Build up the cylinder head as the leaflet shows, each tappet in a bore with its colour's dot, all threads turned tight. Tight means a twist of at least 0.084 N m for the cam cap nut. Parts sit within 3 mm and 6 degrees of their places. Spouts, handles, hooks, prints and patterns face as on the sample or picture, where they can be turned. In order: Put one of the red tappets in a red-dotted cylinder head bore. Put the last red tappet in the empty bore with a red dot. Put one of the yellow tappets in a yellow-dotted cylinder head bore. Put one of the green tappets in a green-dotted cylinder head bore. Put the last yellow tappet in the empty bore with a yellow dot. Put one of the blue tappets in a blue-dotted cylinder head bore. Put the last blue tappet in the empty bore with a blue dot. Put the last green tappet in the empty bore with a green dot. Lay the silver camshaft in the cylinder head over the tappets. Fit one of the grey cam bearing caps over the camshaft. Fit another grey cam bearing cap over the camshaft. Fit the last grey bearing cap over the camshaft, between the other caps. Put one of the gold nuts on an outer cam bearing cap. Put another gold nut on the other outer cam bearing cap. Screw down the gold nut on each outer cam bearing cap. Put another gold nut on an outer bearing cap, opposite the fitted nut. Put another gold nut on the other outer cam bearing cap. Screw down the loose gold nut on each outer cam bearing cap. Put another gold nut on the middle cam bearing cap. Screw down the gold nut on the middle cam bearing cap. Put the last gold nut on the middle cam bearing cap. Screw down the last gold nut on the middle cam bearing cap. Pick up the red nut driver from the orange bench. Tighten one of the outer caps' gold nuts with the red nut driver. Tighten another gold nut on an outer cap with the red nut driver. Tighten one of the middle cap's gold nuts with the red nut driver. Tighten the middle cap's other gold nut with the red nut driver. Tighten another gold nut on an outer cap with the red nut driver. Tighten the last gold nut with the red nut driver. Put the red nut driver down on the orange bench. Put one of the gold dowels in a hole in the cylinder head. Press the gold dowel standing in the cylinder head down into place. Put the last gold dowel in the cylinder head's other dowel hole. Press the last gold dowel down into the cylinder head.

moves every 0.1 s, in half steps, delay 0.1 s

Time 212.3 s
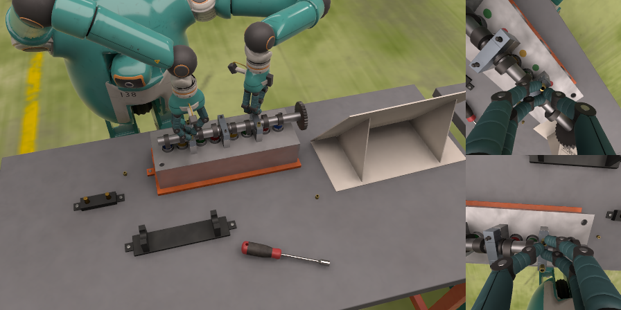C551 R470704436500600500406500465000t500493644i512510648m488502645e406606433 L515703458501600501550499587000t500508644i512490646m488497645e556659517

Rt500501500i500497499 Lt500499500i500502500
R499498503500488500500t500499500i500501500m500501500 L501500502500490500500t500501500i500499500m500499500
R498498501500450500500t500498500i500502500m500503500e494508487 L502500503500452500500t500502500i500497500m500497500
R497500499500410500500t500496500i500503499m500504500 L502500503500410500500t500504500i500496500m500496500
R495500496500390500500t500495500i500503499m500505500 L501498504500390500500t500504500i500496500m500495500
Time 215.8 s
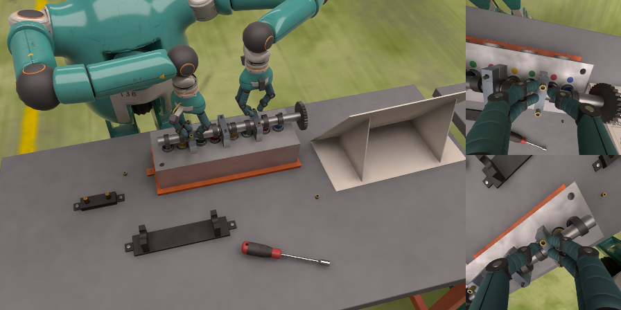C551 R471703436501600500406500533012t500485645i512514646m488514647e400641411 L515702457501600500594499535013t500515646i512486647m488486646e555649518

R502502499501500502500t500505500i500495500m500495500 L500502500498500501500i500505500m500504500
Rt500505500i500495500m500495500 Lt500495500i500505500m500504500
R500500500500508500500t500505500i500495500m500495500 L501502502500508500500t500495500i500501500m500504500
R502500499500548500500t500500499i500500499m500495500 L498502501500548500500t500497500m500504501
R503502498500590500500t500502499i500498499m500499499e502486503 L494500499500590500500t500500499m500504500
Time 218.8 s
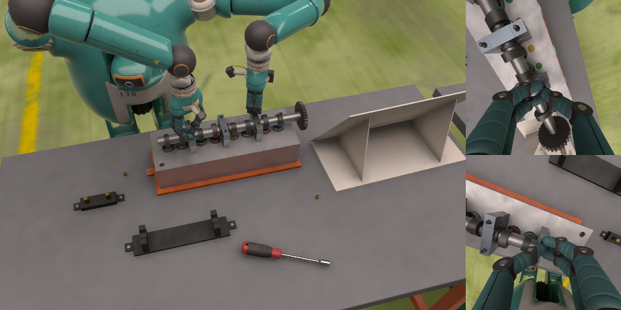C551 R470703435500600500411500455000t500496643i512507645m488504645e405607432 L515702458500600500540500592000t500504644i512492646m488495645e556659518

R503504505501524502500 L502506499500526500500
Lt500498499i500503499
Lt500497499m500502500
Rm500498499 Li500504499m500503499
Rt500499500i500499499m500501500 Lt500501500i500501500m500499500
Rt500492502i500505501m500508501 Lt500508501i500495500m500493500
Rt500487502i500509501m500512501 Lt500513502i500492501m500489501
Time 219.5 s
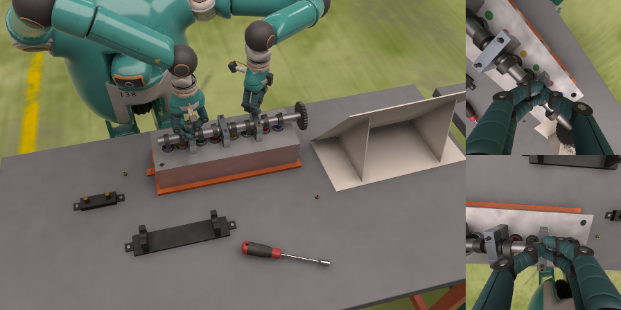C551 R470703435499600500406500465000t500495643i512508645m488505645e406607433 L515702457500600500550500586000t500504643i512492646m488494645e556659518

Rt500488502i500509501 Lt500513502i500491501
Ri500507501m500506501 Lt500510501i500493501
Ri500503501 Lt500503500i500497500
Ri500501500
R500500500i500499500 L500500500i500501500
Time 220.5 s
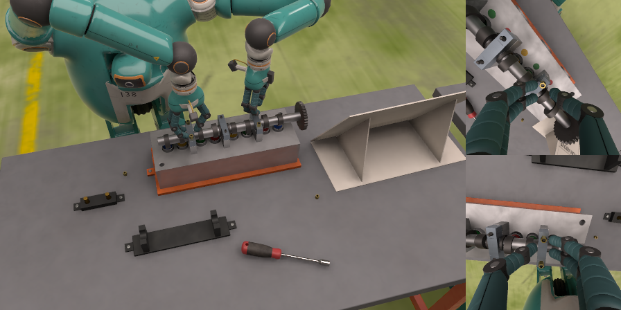C551 R469700436499600500409500458017t500482645i512517647m488516647e404605433 L516699457500600500544500590017t500518645i512483647m488484646e556658517

R471490496500448500500 L508484490500450500500
R462498494500434500500e462504473 L511490488500438500500
R458502495500426500500e458506470 L513494487500428500500
R456504496500422500500e456512467 L513496487500424500500
R456506496501420502500e455516466 L513496487502422499500
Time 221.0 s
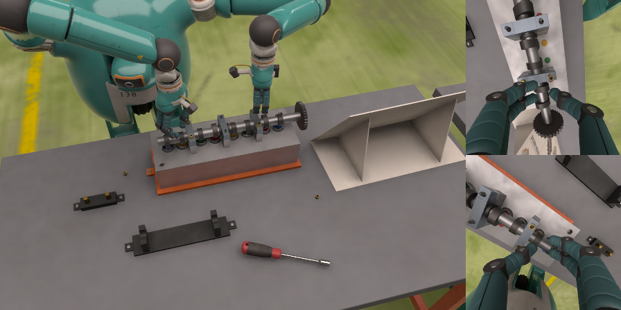C551 R459700435500600500450500414017t500482645i512517647m488516647e393607425 L518697454500600500486500599017t500518645i512483647m488484646e556656516

R458504495500420500500e456514472 L514492485502422499500
R458506495500422500500e455514473 L513496487500424500500
R458506495500422500500e456516474 L513494487500424500500
R456510496501420502500e458522473 L513498487500422500500
R456510496501420502500e460522477 L511496485500422500500
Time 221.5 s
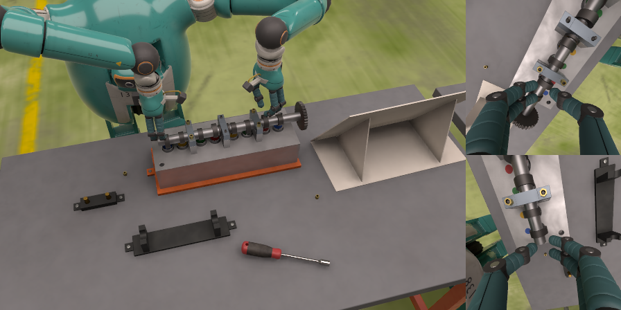C551 R447701434500600501522500402017t500482645i512517647m488516647e381611418 L522695450500600500424500565017t500518645i512483647m488484646e555655514

R456514496500422500500e455522477 L511494485500424500500
R456526496500422500500e463528477 L513496487500426500500
R458532495500420500500e464528479 L513494487499428498500
R458542495500420500500 L510496490500442500500
R458550495500420500500 L507498493500458500500
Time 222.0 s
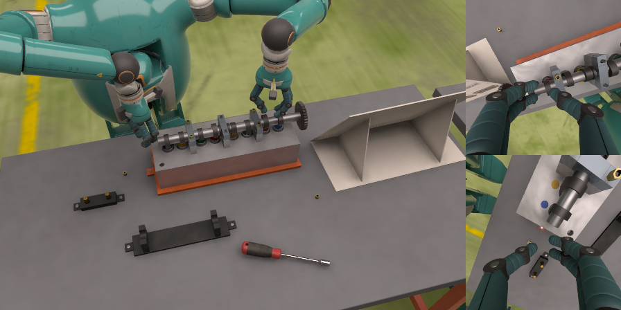C551 R436708433501600501582500443017t500482645i512517647m488516647e370619412 L525693447500600500400500505017t500518645i512483647m488484646e555654512

R458556495500422500500 L504500495500474500500
R455560494500422500500e474538484 L501500497500488500500
R456562496500420500500
R458562495498422501500
R461562495500430500500
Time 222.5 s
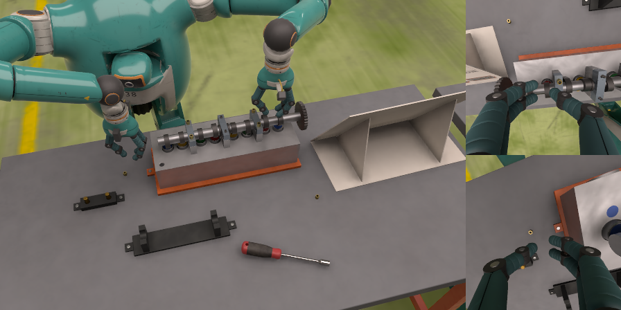C551 R424724432500600501599499513017t500482645i512516647m488516647e362630407 L525693446500600500400500493017t500518645i512483647m488484646e555654512

R468558495500440500500
R477546499500458500500
R487534499500476500500e502514496
R494520499500488500500e506506498
hold
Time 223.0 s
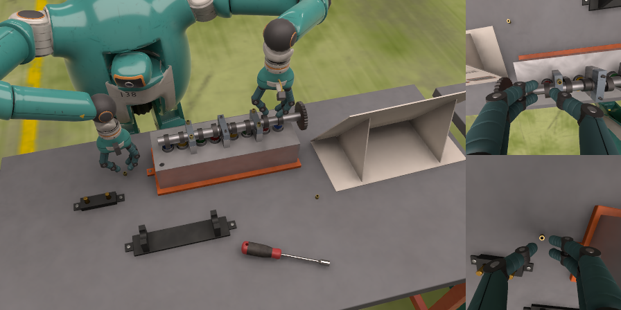C551 R419735432500600502588499547017t500482645i512516647m488516647e360636405 L526693446500600500400500493017t500518645i512483647m488484646e555654512

R500502500
R500500500
hold
hold
R502504499
R501510497498502501500
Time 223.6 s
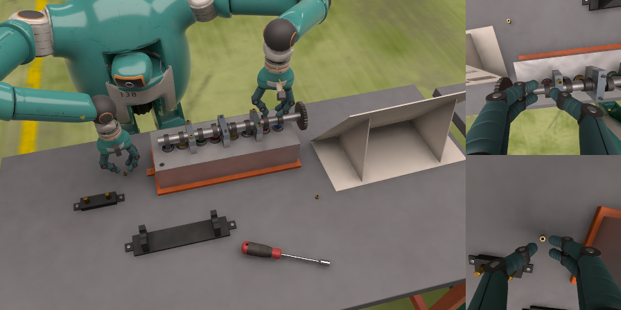C551 R419736432500600502588499547017t500482645i512516647m488516647e360637405 L526693446500600500400500493017t500518645i512483647m488484646e555654512

R499518496
R499524496
R499524498
R500522500
R500516500
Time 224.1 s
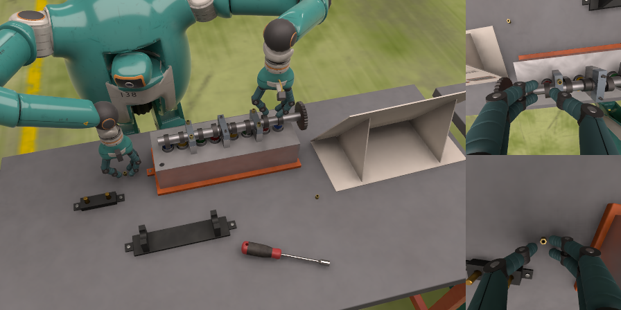C551 R418741431500600501589500546017t500482645i512516647m488516647e362641404 L525693446500600500400500493017t500518645i512483647m488484646e555654512

R500508500
hold
Rm500501500
Rt500501500
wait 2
Rt500505500i500495500m500495500 L505500497500492500500
L509502492500482500500
Rt500505500i500495500 L513502484502464499500
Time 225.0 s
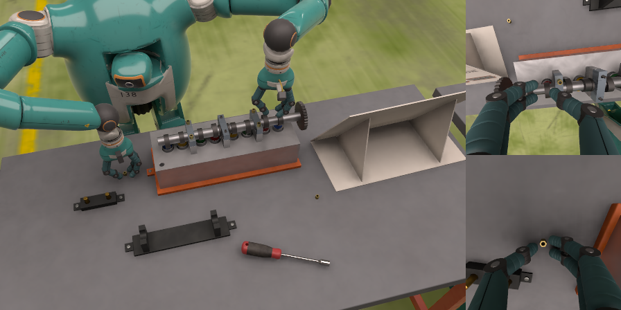C551 R419742431500600501589499546012t500485645i512514647m488514647e362642404 L526693446500600500401500489017t500518645i512483647m488484646e555654512

Rt500505500i500495500m500495500 L519502478502448499500
Rt500505500i500495500m500495500 L525504473500434500500
Rt500502500i500498500m500495500 L529506468500426500500
Rt500499500i500500499m500495500 L531506467499422498500
Rt500503499i500497499m500499500 L531504467499422498500e494496480
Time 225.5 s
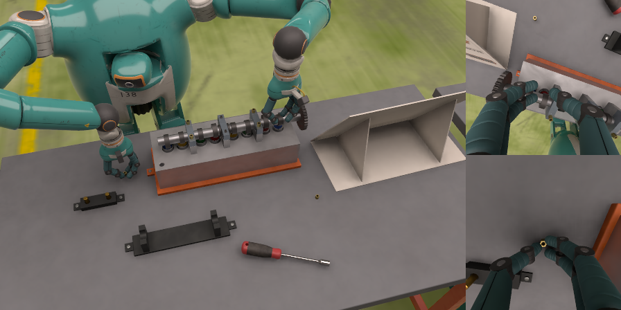C551 R419742431500600501589500546003t500489646i512510647m488507647e362642404 L532695439500600501422500437017t500518645i512483647m488484646e554655507

L531504467500422500500e494496480
Rm500501499 L530504465500422500500
L528508466500422500500
L531504467499422498500
L531504467501422497500
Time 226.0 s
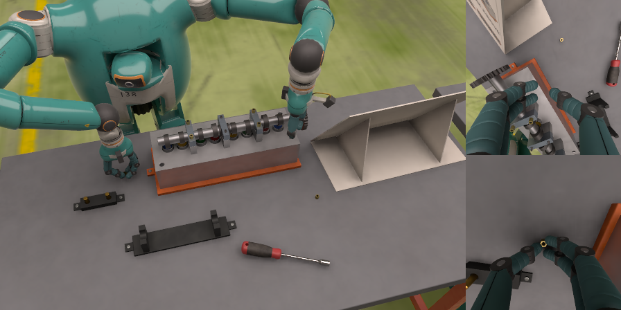C551 R419742431500600501589500546002t500490646i512511647m488507646e362641404 L540696430500600500484500401017t500518645i512483647m488484646e552655500

L531504467501420497500
L530504465499420498500
L529506468500422500500
R500498500 L529506468500422500500
R500492500500498500500 L531508467499422498500
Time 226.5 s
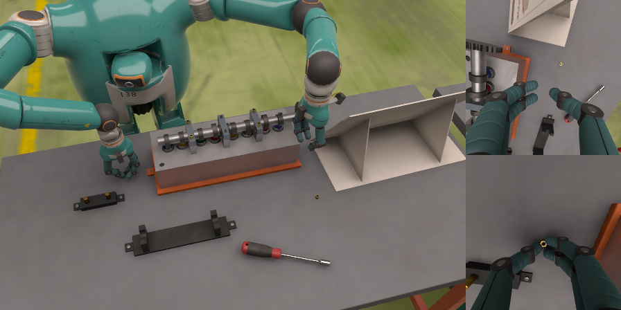C551 R419742431500600501589500546002t500490646i512511647m488507646e362641404 L549697421500600501555501417017t500518645i512483647m488484646e548656492

R506476501500492500500 L531512467499424498500
R515458504500486500500 L527522469499426498500
R527438511500472500500 L525542473499434498500
R537422516500460500500 L521564478500446500500
R546412517500450500500e528444520 L516584484500460500500
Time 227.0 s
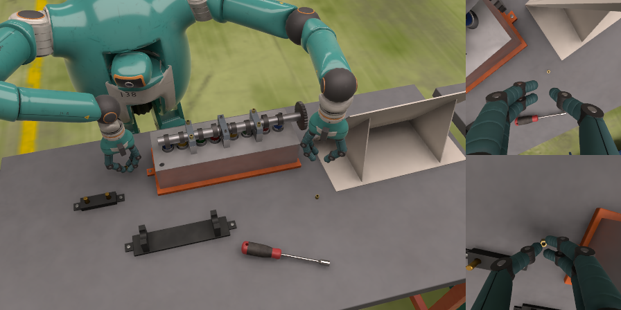C551 R422731432500600501580500560002t500490646i512511647m488507646e364633406 L556704413500600500595500469017t500518645i512483647m488484646e544659484

R552408520500442500500 L511598488500470500500
R556408522500438500500 L507600493499480498500
R558414521501436502500 L507590495499486498500
R561426522501432502500 L502572496500490500500
R565442524500428500500e552486513 L503550498500494500500
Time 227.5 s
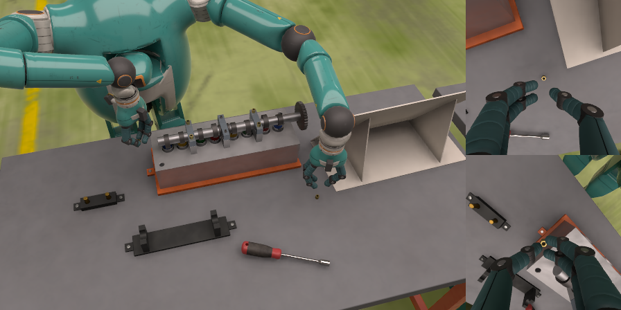C551 R437707437500600500536500593002t500490646i512511647m488507646e374623410 L559729410500600501600500491017t500518645i512483647m488484646e542671482

R567462524500424500500e561496512 L502526499
R570476525500420500500e567508510 L500510500
R570486525500420500500e567516510
R572490524500420500500e567518513 L500502500
R572490524500420500500e566520515
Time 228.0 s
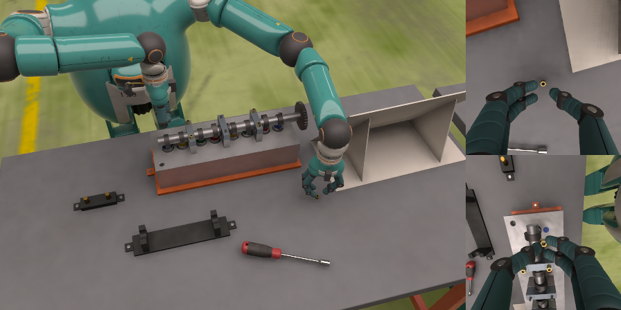C551 R456699444499600500466500594002t500490646i512511647m488507646e392624414 L559734410501600501600499493017t500518645i512483647m488484646e541672482

R570492525500420500500e567522517
R570494525500420500500e565522521 L500500500
R570496525500420500500e563522525
R570496525502420499500e562522530
R569502523502422499500e560526532
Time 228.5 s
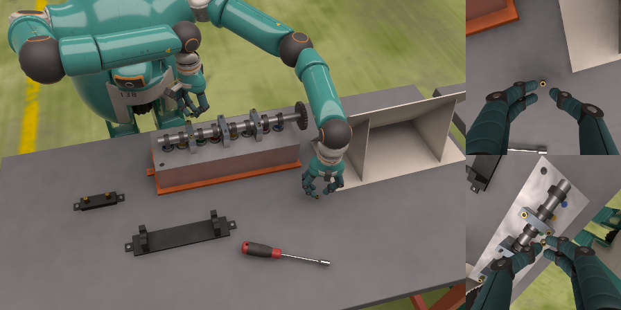C551 R475697450499600500411499545002t500490646i512511647m488507646e410631420 L559734410501600500600499493017t500518645i512483647m488484646e542672482

R563504522499430498500
R552510520499440498500
R538514513499456498500
R522516507500474500500
R508512502500488500500
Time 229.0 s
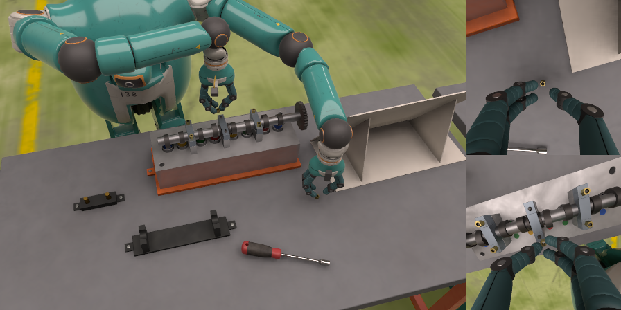C551 R489699455499600500400499493002t500490646i512511647m488507646e421637426 L559734410501600501600500493017t500518645i512483647m488484646e541672482

R503508501
hold
hold
hold
R499502498 L499504498
R499506496 L501510497
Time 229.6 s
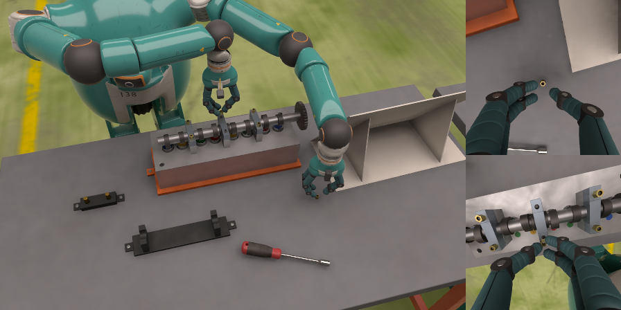C551 R490701455500600500401500490002t500490646i512511647m488507646e421637426 L559734410501600500600499493017t500518645i512483647m488484646e541672482

R499510496 L499520496
R501512497501500497500 L499526496
R502510499 L501526497
R500506500500500500500 L500522500
L500516500
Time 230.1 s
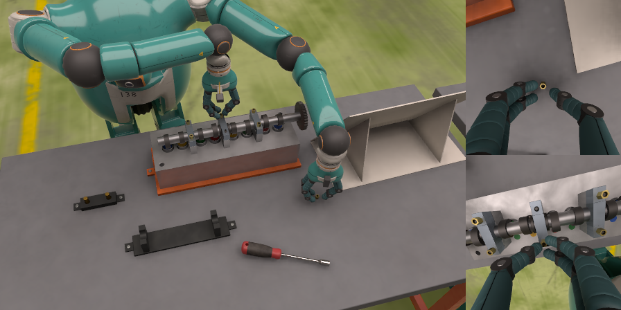C551 R490703455501600500401501490002t500490646i512511647m488507646e421639426 L559740409500600501600500493017t500518645i512483647m488484646e540675480

L500510500
hold
hold
hold
R502502499500548500500t500503499i500496498m500499500e501488504
R506502498500596500500
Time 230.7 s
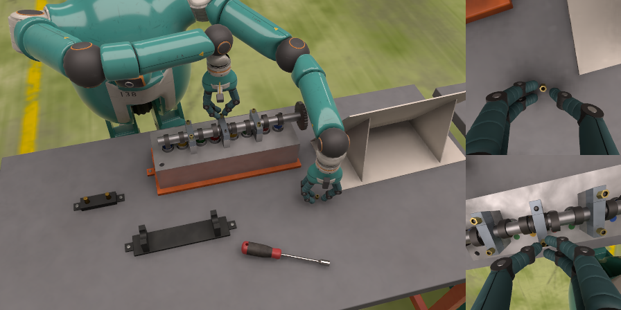C551 R490704455500600500400500503002t500490646i512510647m488507646e421638426 L559741409501600501600500493017t500518645i512484646m488484646e540676480

R505500497500614500500e502480511
R505500497499614498500
R504498495499614498500t500504499i500496499e501478509 Li500499500
R504500495500614500500t500505498i500495499m500499500
R501500494500616500500i500494498m500499499e500478510
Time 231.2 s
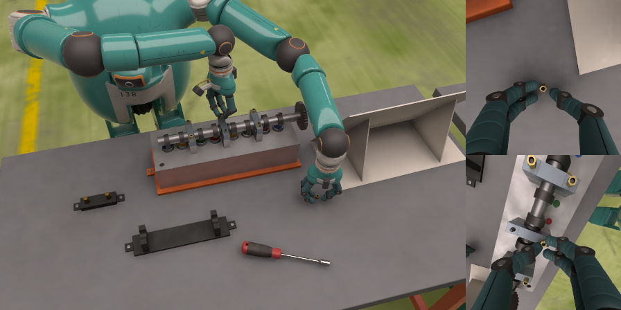C551 R491704454500600499454500589001t500490646i512510647m488506646e422633429 L559741409501600501600499493017t500518645i512484646m488484646e540676480

R502500496500616500500m500498499 Lt500499501
R499498496499614498500t500506497i500493497e498476511
R499500496501614497500
R498498497502614499500e497472514
R498498497502616499500t500505498
